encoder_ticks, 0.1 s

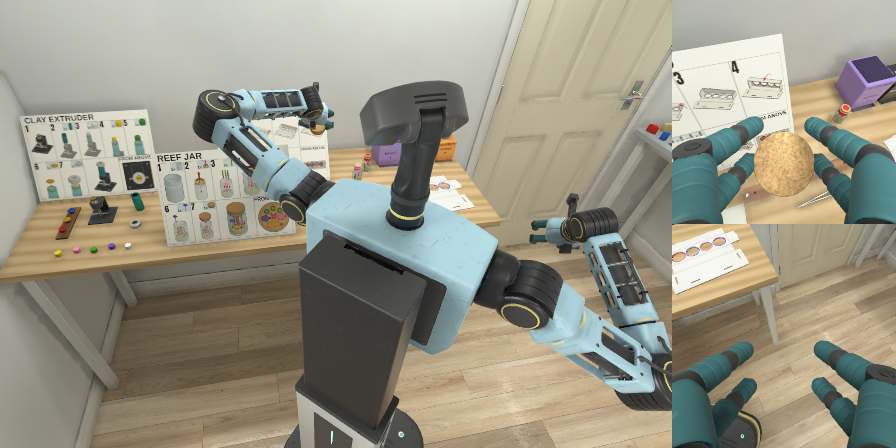R joints 7 63 1 135 61 -77 111, 473 -261 1072, 61 22 -76, 34 -94 0, 50, tips 18 -33 131, 19 33 131, -19 33 131, -19 -33 131. L joints 10 115 -17 112 -114 45 -25, 525 517 1144, 68 34 -65, 45 -89 0, 33, tips 19 25 131, 19 -25 132, -19 -31 132, -19 32 132. Torso joints 753. Base. Camera -459 -165 1771, 63 38 -68, 54 -84 3
2127,2764,2059,3581,2738,1172,3316,50,18,-33,131,19,33,131,-19,33,131,-19,-33,131,2164,3351,1858,3326,752,2555,1759,33,19,25,131,19,-25,132,-19,-31,132,-19,32,132,753,0,0,2048

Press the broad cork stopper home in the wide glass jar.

2127,2764,2059,3582,2738,1172,3317,50,18,-33,131,19,33,131,-19,34,131,-19,-33,131,2165,3352,1856,3326,752,2554,1759,33,19,25,132,19,-26,131,-19,12,113,-19,-12,113,753,2,-4,2046
